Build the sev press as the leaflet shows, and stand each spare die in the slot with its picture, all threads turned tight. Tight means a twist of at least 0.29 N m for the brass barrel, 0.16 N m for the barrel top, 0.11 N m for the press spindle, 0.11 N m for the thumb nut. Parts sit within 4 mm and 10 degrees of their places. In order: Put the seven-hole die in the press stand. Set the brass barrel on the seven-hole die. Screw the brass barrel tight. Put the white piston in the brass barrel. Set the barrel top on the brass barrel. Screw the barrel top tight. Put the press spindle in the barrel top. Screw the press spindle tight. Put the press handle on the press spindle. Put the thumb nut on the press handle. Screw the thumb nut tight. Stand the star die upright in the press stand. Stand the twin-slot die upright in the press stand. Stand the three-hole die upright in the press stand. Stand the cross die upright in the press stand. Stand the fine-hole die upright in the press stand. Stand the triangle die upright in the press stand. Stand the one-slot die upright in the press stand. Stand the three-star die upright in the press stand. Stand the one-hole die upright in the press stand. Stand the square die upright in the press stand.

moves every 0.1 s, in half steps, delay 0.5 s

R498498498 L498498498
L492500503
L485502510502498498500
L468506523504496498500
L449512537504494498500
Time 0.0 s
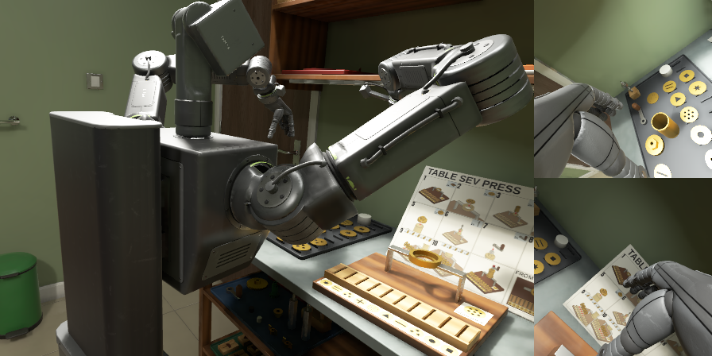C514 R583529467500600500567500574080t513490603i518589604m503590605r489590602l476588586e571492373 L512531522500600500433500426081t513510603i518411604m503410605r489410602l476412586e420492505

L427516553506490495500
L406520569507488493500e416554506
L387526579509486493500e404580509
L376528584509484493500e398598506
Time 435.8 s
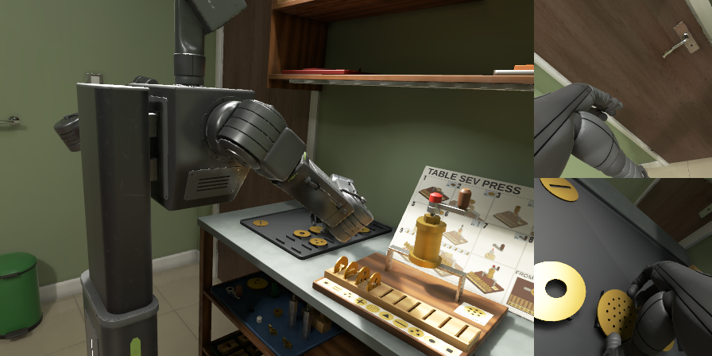C514 R549611532503600500470501595030t512510592i513569591m506538553r491536547l482535543e547564437 L414536601516594530456534417081t513510603i518411604m503410605r489410602l476412586e360537513

R500456496m500499506r500499506l501498505e518480498
R500456496i500502502m500500505r500499505e516480500
R500466496m500500504l500500502
R500478498r500500502l500500501
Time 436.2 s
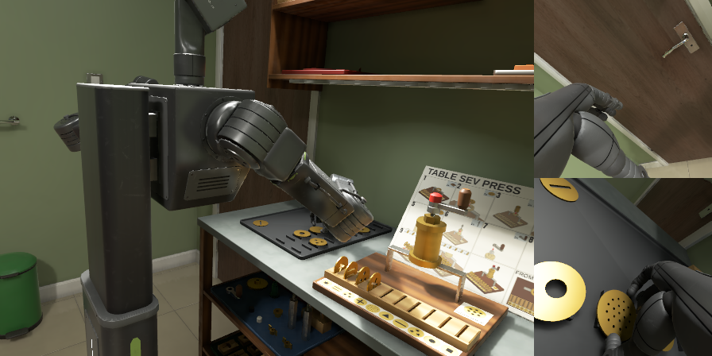C514 R549611532503600500470501595032t512509592i513570592m506538553r491536547l482535543e547564437 L414536601516594530456534417081t513510603i518411604m503410605r489410602l476412586e360537513

Rl500500501
Rr500500501
Rr500500501l500500501
hold
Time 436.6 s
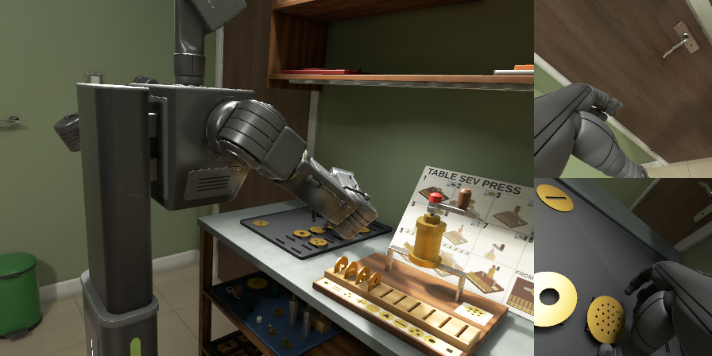C514 R549605532503600500470501595043t512501600i513578601m506536559r491534553l482533548e549561437 L414536601516594530456534417081t513510603i518411604m503410605r489410602l476412586e360537513

hold
Ri500500501l501500501
Rt501497502i500503503
Rt501493504i499507504
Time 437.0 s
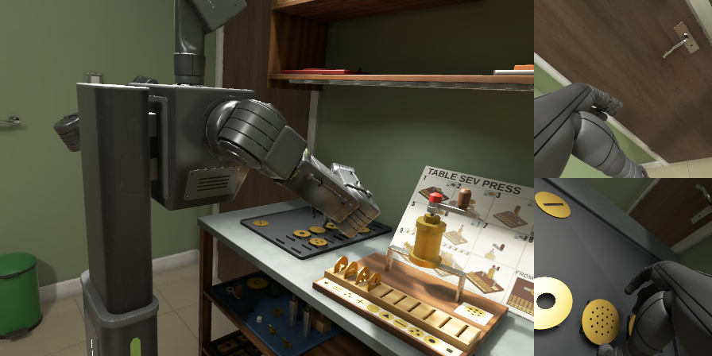C514 R549603532503600500470501595043t512501600i513578600m506536562r491534555l482533549e550560437 L414536601516594530456534417081t513510603i518411604m503410605r489410602l476412586e360537513

Rt501490503i500507503
Ri500507500
Rt500496500
hold
Ri500501500
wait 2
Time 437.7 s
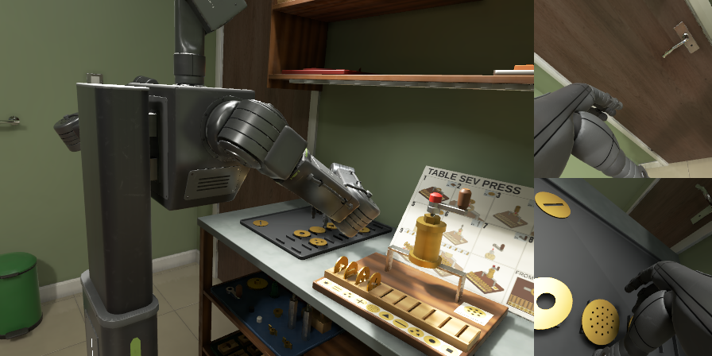C514 R549603532503600500470501595054t513494603i512585604m506536562r491534556l482533550e550560437 L414536601516594530456534417081t513510603i518411604m503410605r489410602l476412586e360537513

R500498496503498494500t499505501i500490502
R498496496506494483500t499510501i500488502
R493494495513488469500t499508501i500492501
R491492493520484454500t500505500i500495500
